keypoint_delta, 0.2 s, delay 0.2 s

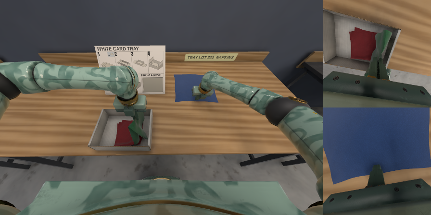R 240 555 476, -1 96 26, 100 1 -1, 0. L -114 416 246, 0 100 -1, 100 0 0, 3. Base. Head 0 54. Camera 570, 0 81 58, 100 0 0

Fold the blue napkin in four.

R500502500496499499505499499 L484526499504499501495499501 B500500500
